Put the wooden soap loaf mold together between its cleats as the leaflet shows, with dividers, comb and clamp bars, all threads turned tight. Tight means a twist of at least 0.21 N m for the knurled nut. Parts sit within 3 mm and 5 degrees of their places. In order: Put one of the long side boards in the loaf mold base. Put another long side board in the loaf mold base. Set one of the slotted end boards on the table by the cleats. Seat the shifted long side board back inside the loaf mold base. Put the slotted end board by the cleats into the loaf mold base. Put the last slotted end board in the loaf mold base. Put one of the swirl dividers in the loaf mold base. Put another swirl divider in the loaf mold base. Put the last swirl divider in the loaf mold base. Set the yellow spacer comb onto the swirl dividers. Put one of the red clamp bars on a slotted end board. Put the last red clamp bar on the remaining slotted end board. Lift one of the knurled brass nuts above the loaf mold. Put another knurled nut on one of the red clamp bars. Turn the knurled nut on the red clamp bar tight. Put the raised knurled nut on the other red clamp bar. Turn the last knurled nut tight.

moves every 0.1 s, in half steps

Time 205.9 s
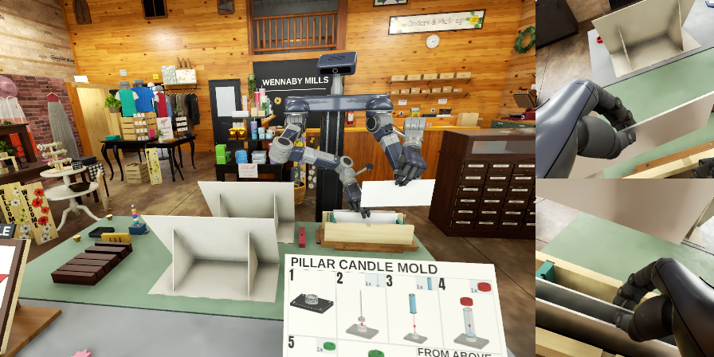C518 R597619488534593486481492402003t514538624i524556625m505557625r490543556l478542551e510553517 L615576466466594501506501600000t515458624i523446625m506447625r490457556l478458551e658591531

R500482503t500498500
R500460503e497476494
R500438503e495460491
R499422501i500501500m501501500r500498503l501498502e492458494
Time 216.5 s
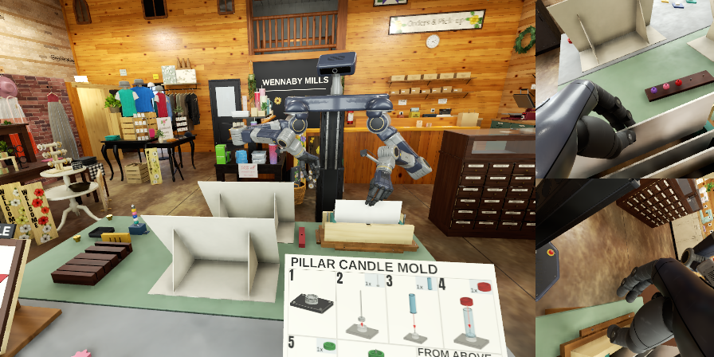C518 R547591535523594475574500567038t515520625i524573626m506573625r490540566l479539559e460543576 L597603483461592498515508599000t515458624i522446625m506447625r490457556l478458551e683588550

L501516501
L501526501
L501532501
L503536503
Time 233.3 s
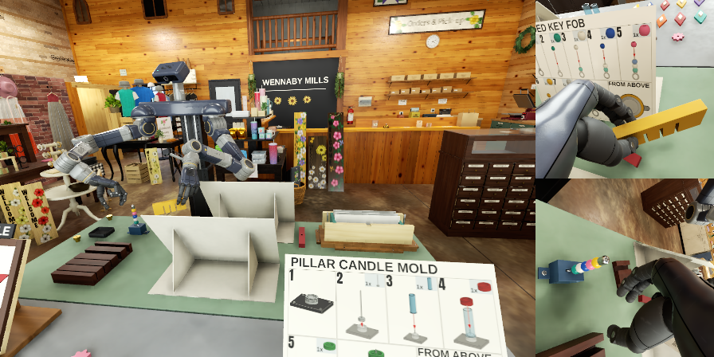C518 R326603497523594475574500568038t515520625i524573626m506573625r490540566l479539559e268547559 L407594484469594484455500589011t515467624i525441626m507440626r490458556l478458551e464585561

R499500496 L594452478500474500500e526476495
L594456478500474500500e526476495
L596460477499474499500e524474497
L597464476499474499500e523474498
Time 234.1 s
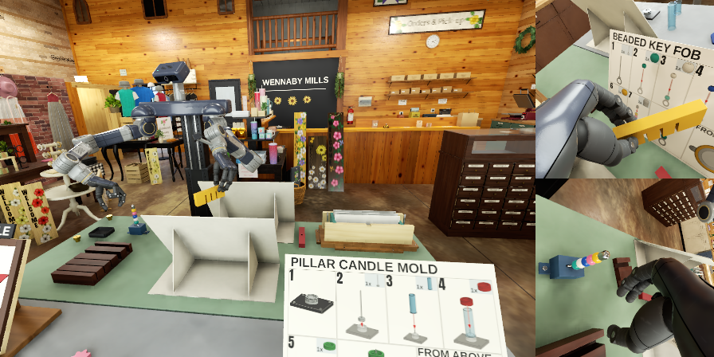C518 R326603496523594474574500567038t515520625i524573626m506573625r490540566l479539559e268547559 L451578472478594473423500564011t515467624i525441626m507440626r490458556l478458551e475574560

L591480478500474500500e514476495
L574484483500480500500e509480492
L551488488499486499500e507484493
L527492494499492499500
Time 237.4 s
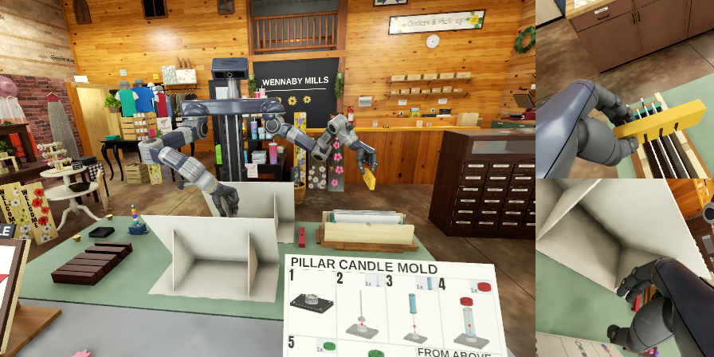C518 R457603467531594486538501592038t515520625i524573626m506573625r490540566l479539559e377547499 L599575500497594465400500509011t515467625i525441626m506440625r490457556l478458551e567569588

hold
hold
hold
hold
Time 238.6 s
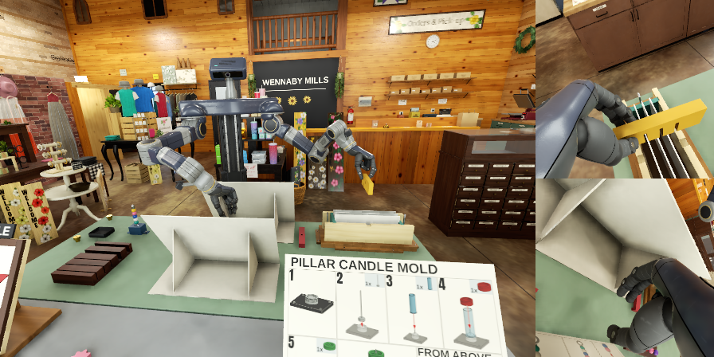C518 R456603466532594486539500592038t515520625i524573626m506573625r490540566l479539559e377547498 L598581500497593464400500510011t515467625i524441626m507440625r490457556l478458551e564575589

L499584501494498503500e471544524
L499582501493498501500e468542521
L499568501
L499548501
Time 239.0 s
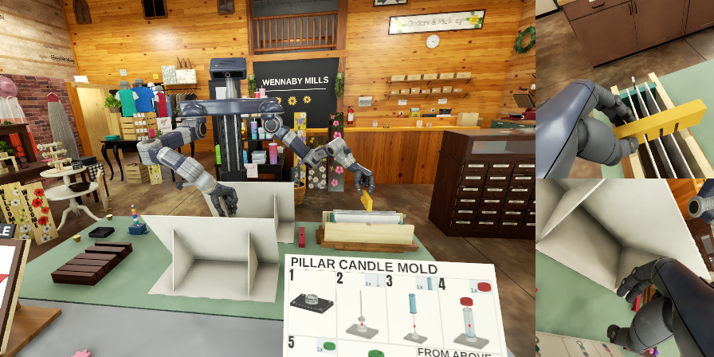C518 R456603466532594486539500592038t515520625i524573626m506573625r490540566l479539559e377547498 L598599499496592461400499509011t515467625i524441626m507440625r490457556l478458551e557584594

L499524501499500501500
hold
hold
hold
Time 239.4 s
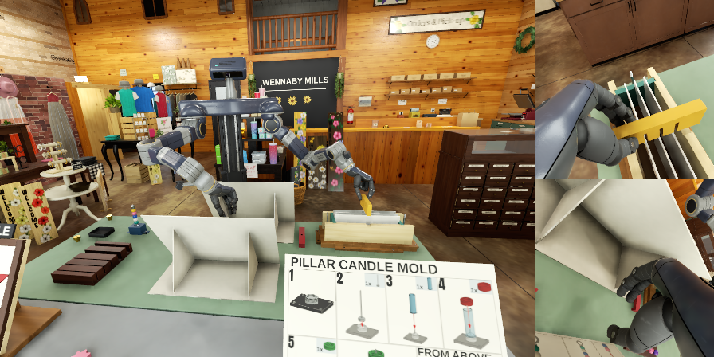C518 R456603466532594486539500592038t515520625i524573626m506573625r490540566l479539559e377547498 L598604499495592460400499509011t515467625i524441626m507440625r490457556l478458551e556585595

hold
L500496503
hold
L500496503
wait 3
L499502501
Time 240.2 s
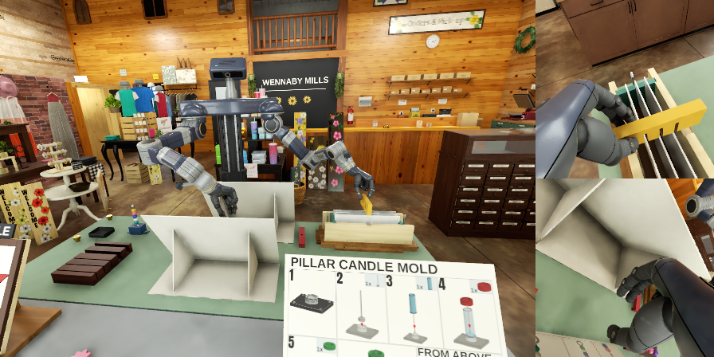C518 R456603466532594486539500592038t515520625i524573626m506573625r490540566l479539559e377547498 L598604499495592460400499509011t515467625i524441626m507440625r490457556l478458551e556585595

L499506501501498499500
L499510501
L499512501
L500512503
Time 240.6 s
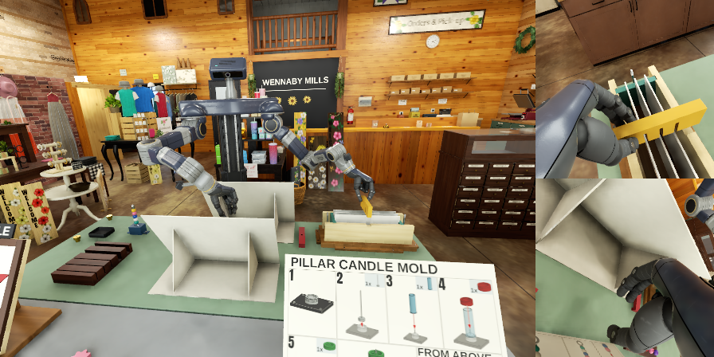C518 R456603466532594486539500592038t515520625i524573626m506573625r490540566l479539559e377547498 L598606499496592461400499508011t515467625i524441626m507440625r490457556l478458551e555586595

L500510503
L499506501
L499506501
L499506501
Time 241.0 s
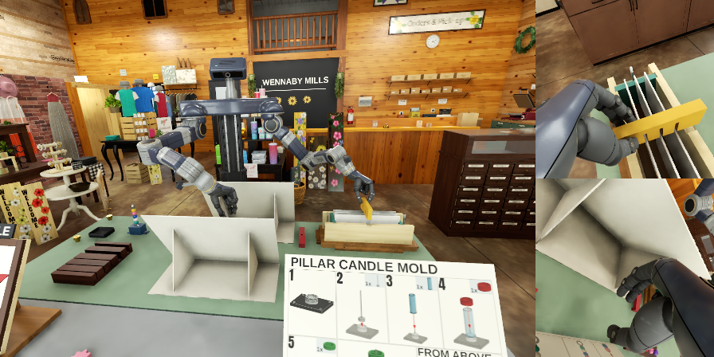C518 R456603466532594486539500592038t515520625i524573626m506573625r490540566l479539559e377547498 L599609499496592461400499508011t515467625i524441626m507440625r490457556l478458551e555586595

L499508501
L497506503
L497504503
L500502503
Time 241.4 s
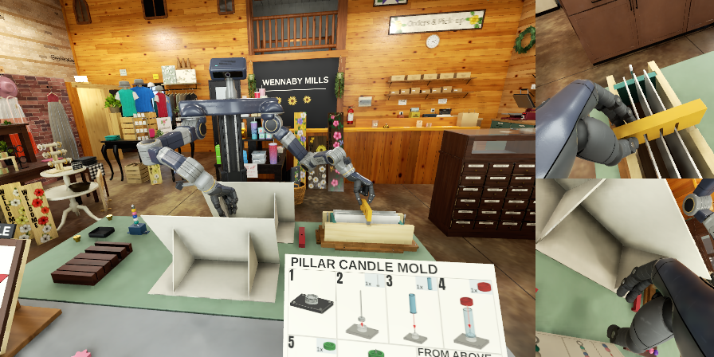C518 R456603466532594486539500592038t515520625i524573626m506573625r490540566l479539559e377547498 L598610499496592461400499508011t515467625i524441626m507440625r490457556l478458551e554587595

hold
hold
hold
L497504503t503488496i499507497m499505498
L497510503
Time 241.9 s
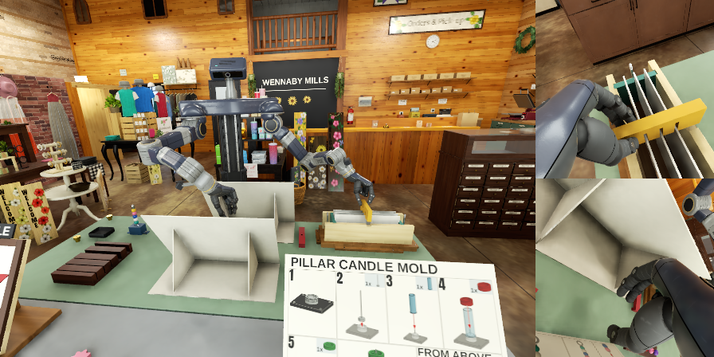C518 R456603466532594486539500592038t515520625i524573626m506573625r490540566l479539559e377547498 L598611499496592461400499508011t515467625i524441626m506440625r490457556l478458551e554587595

L499516501
L499520501e498502504
L497518503
L500512503
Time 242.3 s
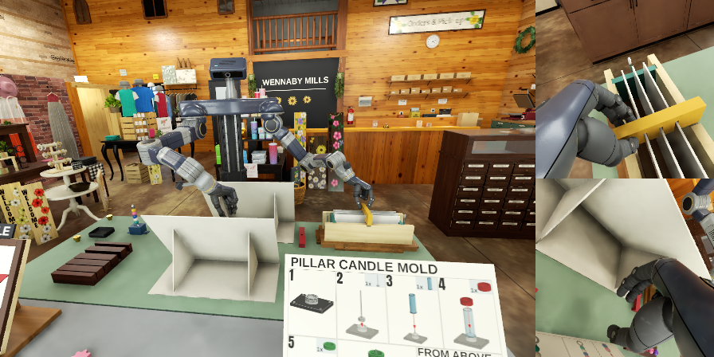C518 R456603466532594486539500592038t515520625i524573626m506573625r490540566l479539559e377547498 L598615499496592461400499508011t516467624i525441625m506440625r490457556l478458551e553588596

L499506501
hold
hold
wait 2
L497502500
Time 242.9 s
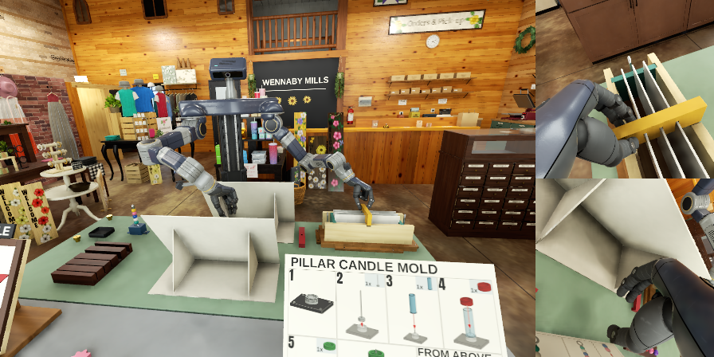C518 R456603466532594486539500592038t515520625i524573626m506573625r490540566l479539559e377547498 L599616499496592461400499508011t515467624i525441625m506440625r490457556l478458551e552589596

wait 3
Lt501494498i499503499m500502499
Lt499500500i500501500m500501500
Lt500502500i500499500m500498500
Lt500503500i500497500m500497500
Lt500503500i500496500m500496500
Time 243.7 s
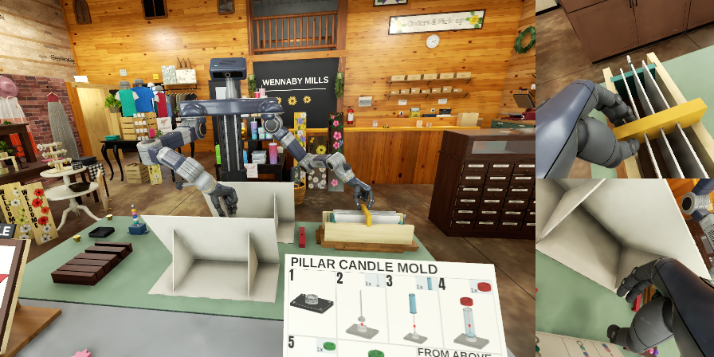C518 R456603466532594486539500592038t515520625i524573626m506573625r490540566l479539559e377547498 L598616499496592461400499508015t515470625i525440625m506439625r490457556l478458551e552589596

Lt500504500i500494500m500495500r500501502l500501501
Lt500502500r500500504l500500503
Li499497500r500501504l500501504
Lr500502506l501503504
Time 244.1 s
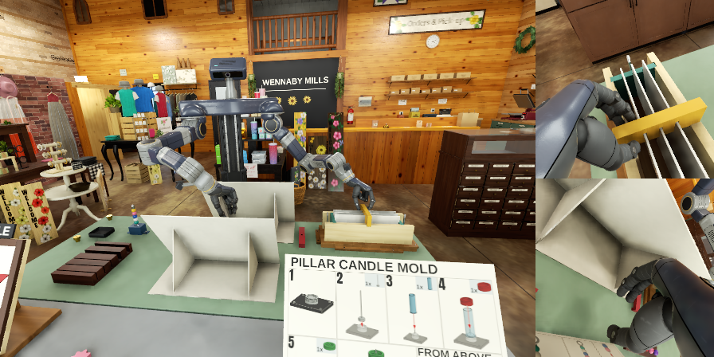C518 R456603466532594486539500592038t515520625i524573626m506573625r490540566l479539559e377547498 L598616499496592461400499508023t515473624i525434625m506434625r490457559l478459554e552589596

Lr500502505l501502505
R493506504 L499488501r500501504
R484520509 L499470501
R471538513 L496454504499504499500r500500502l500500502
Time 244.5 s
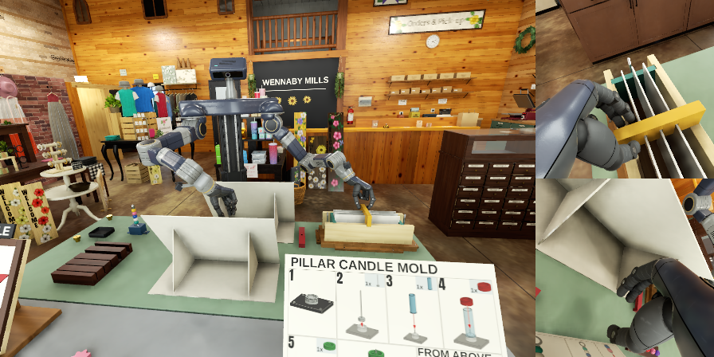C518 R454605467532594487539500592038t515520625i524573626m506573625r490540566l479539559e376548499 L598614499496592461400499508024t515473624i524434625m506434625r490459564l479461558e553588596

R461554517 L494446505499508499500
R454564521e472530520 L491454511501514499500t500507500i500493500m500493500
R451568521e472528523 L487474518500524497500e508492523
R451568521e474532524 L485492522500530497500e500500535
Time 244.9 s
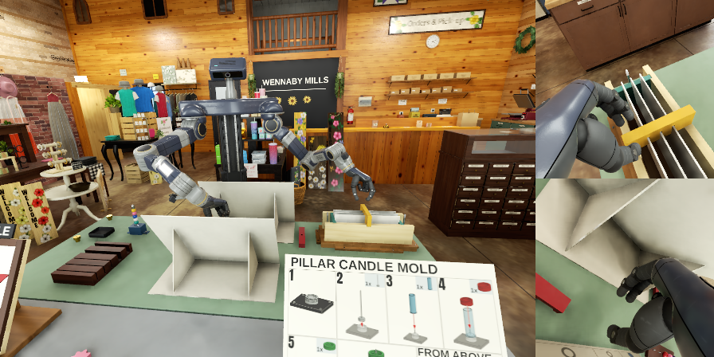C518 R445619471532594486539500592038t515520625i524573626m506573625r490540566l479539559e369554504 L596605501493592461402501520033t515477625i524429626m506429625r490459566l478461560e555586599

R452566522e478532526 L485502525500534497500e494506538
R458558520e484528521 L483506526500536497500e490508539
R467544514 L481506526499538496500e489506538
R480528511 L481508526499538496500e490504536
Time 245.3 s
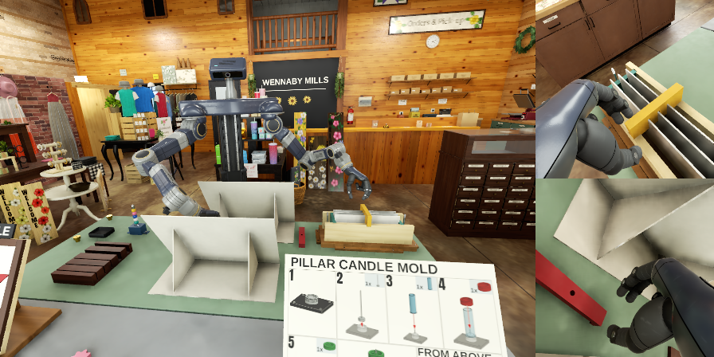C518 R436632474532594486539500592038t515520625i524573626m506573625r490540566l479539559e365561509 L592606506485592464411503545037t515479624i524427625m506427625r490459566l478461560e553588607

R491510505 L483508526499536496500e493502534
L483508526499536496500e493498531
L482506525499538496500
L481506526500538497500
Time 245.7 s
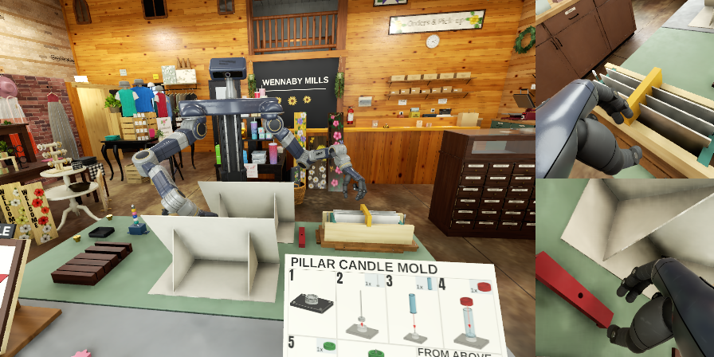C518 R435633475532594486539500592038t515520625i524573626m506573625r490540566l479539559e364561510 L588608512479593469427506568037t515479624i524427625m506427625r490459566l478461560e551588615

L482506528497536497500
L483508526497536497500
L482508525497538497500
L481506526499538496500
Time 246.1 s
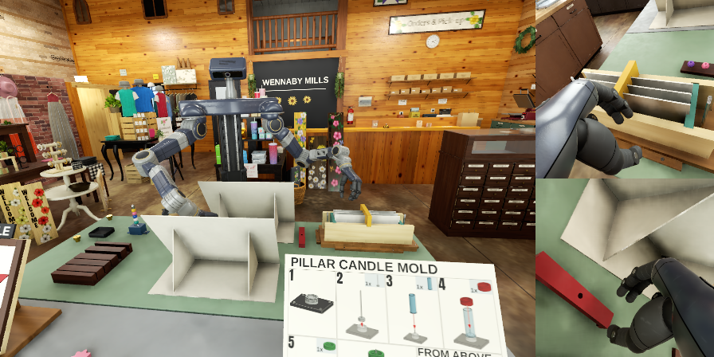C518 R435633475532594487539500592038t515520625i524573626m506573625r490540566l479539559e365561510 L584610517473593474449509586037t515479624i524427625m506427625r490459566l478461560e550588619

L481506526499536496500
L481506526497536497500
L482508525497538497500
L482508525497538497500e511490503
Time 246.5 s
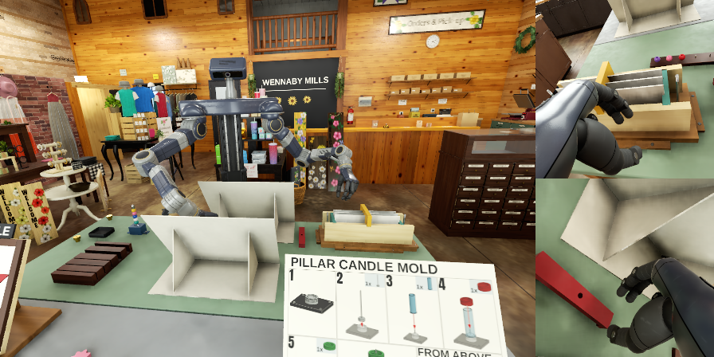C518 R435633475532594486539500592038t515520625i524573626m506573625r490540566l479539559e365561510 L580612523470593481475512596037t515479624i524427625m506427625r490459566l478461560e550587621

L481506526497536497500e511488503
L481506526497536497500e510492502
L481508526496538498500e510492496
L479508525496538498500
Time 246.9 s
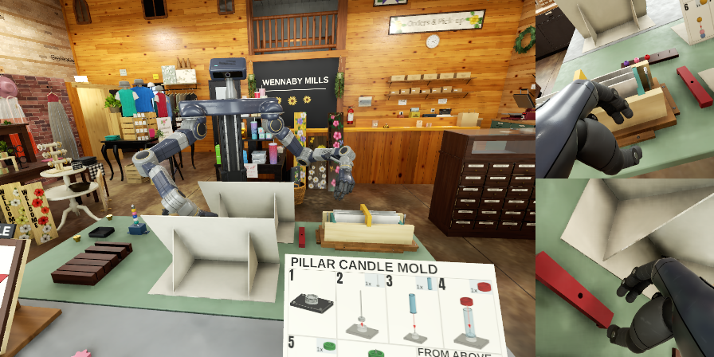C518 R435633475532594486539500592038t515520625i524573626m506573625r490540566l479539559e364561510 L576614529467594487503515599037t515479624i524427625m506427625r490459566l478461560e552585621

L479506525497536497500
L481506526497536497500
L481506526497536500500
L481508523497536500500
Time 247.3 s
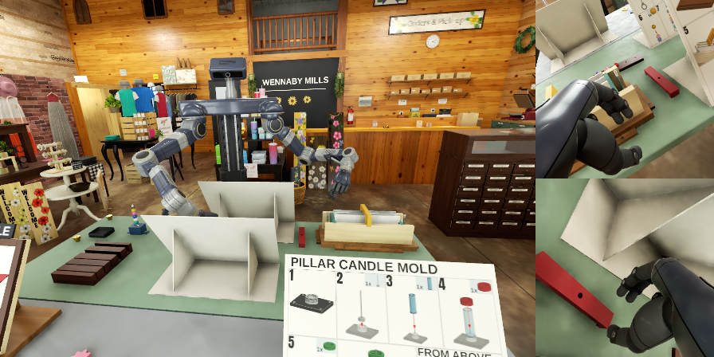C518 R435633475532594486539500592038t515520625i524573626m506573625r490540566l479539559e365561510 L572615534466594494530517594037t515479624i524427625m506427625r490459566l478461560e554584620

L481508523496536498500
L484506521497530500500
L488504517499522499500e514488495
L491500511499516499500
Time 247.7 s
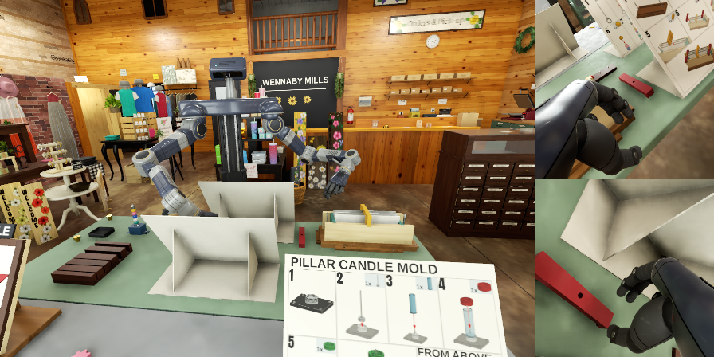C518 R435633475532594487539500592038t515520625i524573626m506573625r490540566l479539559e364561510 L569617538466594500551519584037t515479624i524427625m506427625r490459566l478461560e556582619

L495500507
hold
hold
hold
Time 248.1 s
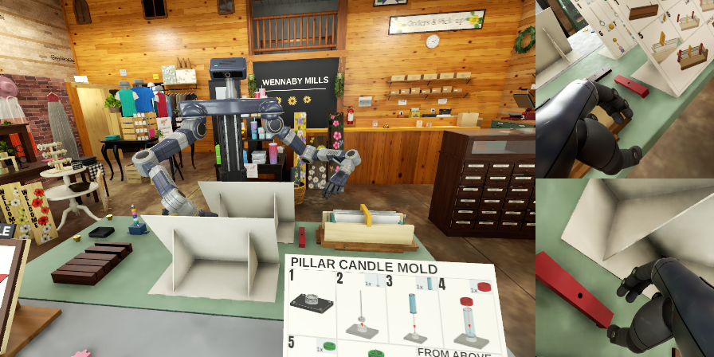C518 R435633475532594486539500592038t515520625i524573626m506573625r490540566l479539559e364561510 L568617539466594501554519582037t515479624i524427625m506427625r490459566l478461560e556581619

R499510501
R497522503 L499498501
R497530503
R497534503
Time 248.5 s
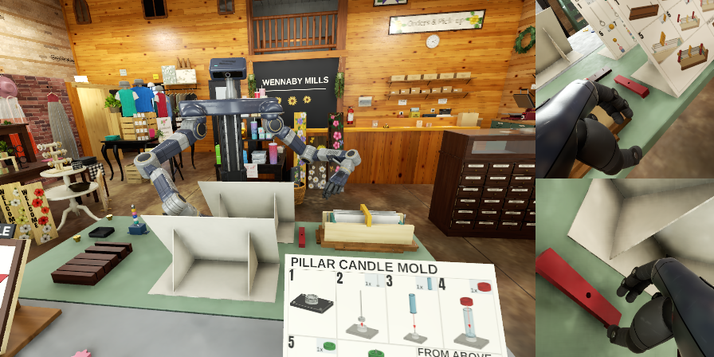C518 R435638475532594487539500592038t515520625i524573626m506573625r490540566l479539559e366563510 L568617539466594501554519582037t515479624i524427625m506427625r490459566l478461560e556581619

R497532503
R500528503
R499520501
R499512501
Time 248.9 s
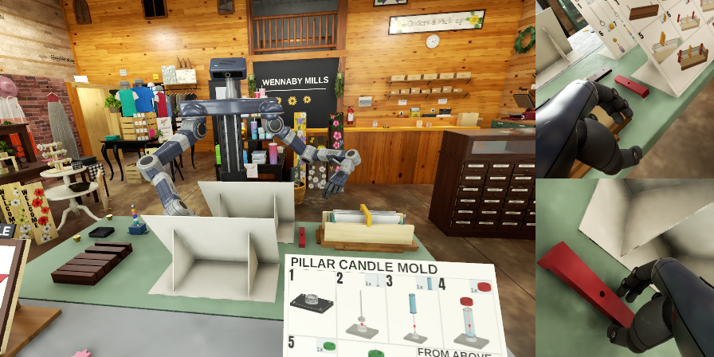C518 R435644475532594487539500592038t515520625i524573626m506573625r490540566l479539559e368567511 L568617539466594501554519582037t515479624i524427625m506427625r490459566l478461560e556581619

R499506501
hold
hold
Rt500506500i500495500m500495500
Rt500507500i500494500
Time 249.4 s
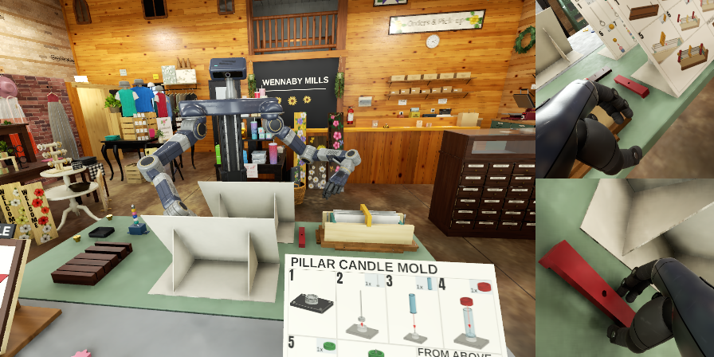C518 R435645475532594486539500592037t515521625i524572626m506573625r490540566l479539559e368567511 L568617539466594501554519582037t515479624i524427625m506427625r490459566l478461560e556581619

Ri500494500m500495500
Rt500506500i500494500m500495500
Rt500505500i500494500m500495500
Rt500505500i500494500m500495500
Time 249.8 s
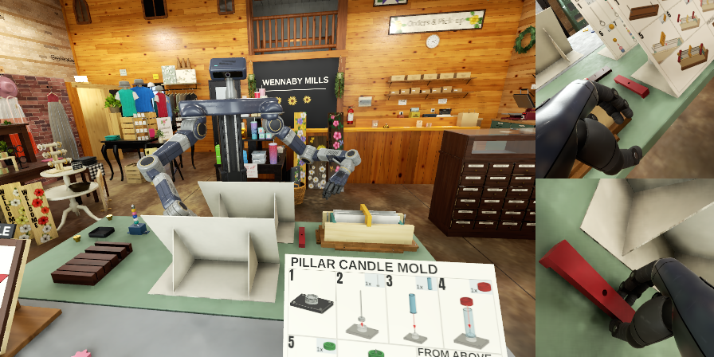C518 R435645475532594486539500592023t515527625i524566626m506566626r490540566l479539559e368567511 L568617539466594501554519582037t515479624i524427625m506427625r490459566l478461560e556581619

Rt500503499i500497499m500499499
Rt501508497i499496498m500498498r500500499l500500499
Rt501511497i499495498m500497498r500500497l500500497
Rl501500497
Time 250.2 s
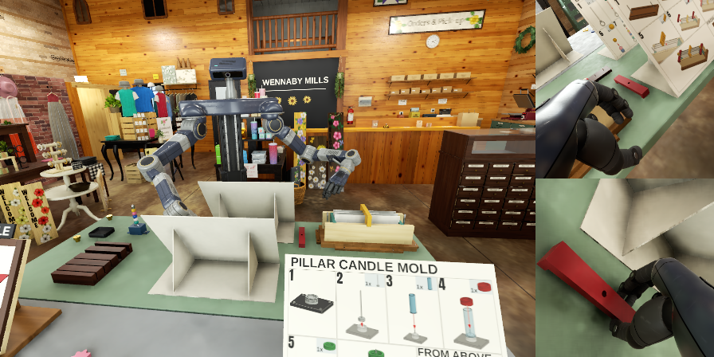C518 R435645475532594486539500592022t515528624i524565626m506566625r490540565l478539558e368567511 L568617539466594501554519582037t515479624i524427625m506427625r490459566l478461560e556581619

Rm500496499r500500497
Rr500500497l501501498
Rr500500497l500501498
hold
Rr500500497l500500498
hold
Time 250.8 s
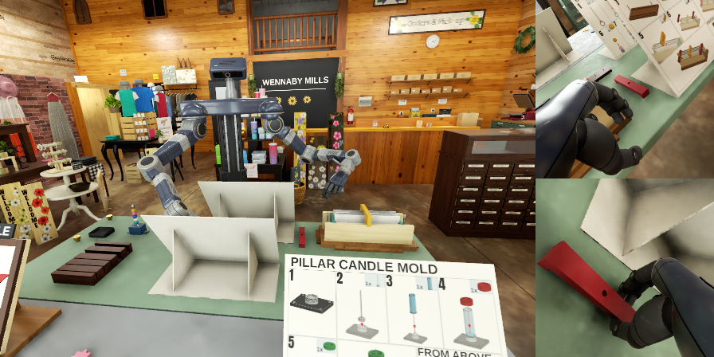C518 R435645475532594486539500592022t515528624i524565626m506566625r490540560l479540554e368567511 L568617539466594501554519582037t515479624i524427625m506427625r490459566l478461560e556581619

Rr500501497l500501498
R500498503
hold
Rr499501499l500501499
hold
R500490500e502490493
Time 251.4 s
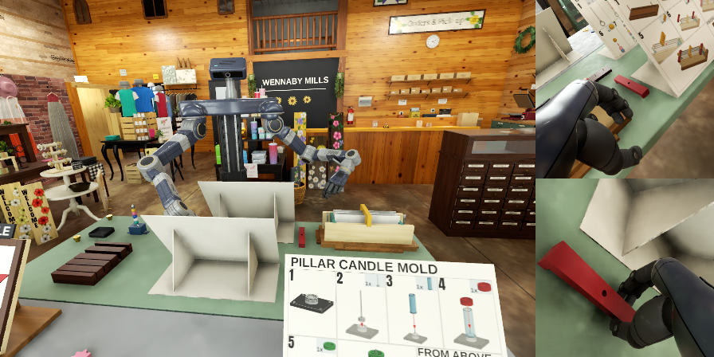C518 R435645475532594486539500592022t515528624i524565626m506566625r490541557l478542551e368567511 L568617539466594501554519582037t515479624i524427625m506427625r490459566l478461560e556581619

R504474499500502500500r500501499e496484493
R516458496500510500500e492482494
R529450490500520500500e493482495
R540448482500528500500e499484493
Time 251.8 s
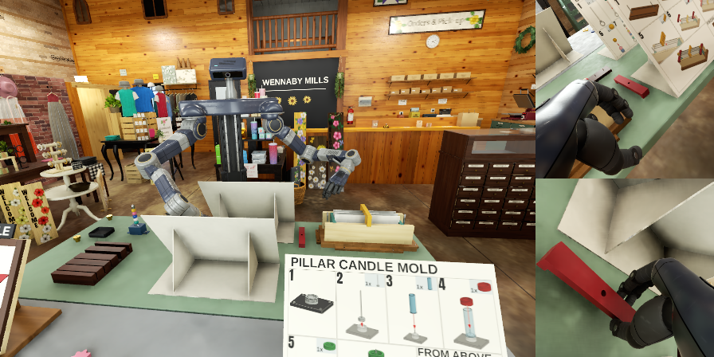C518 R438638474531594485543500590022t515528624i524565626m506566625r490542556l478542551e366563510 L568617539466594501554519582037t515479624i524427625m506427625r490459566l478461560e556581619

R550450478500532500500e505486490
R558452474500536500500e508484488
R559452473499538499500e511482485
R558452474499538499500e512480483
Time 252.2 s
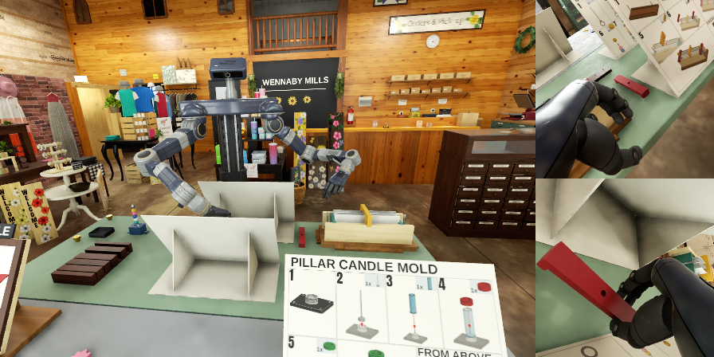C518 R451626467525594477568501574022t515528624i524565626m506566625r490542556l478542551e368559507 L568617539466594501554519582037t515479624i524427625m506427625r490459566l478461560e556581619

R556452475499538499500e516478482
R556452475499538499500e519474480
R558452474501538499500e525468477
R558452474500538500500e531464474
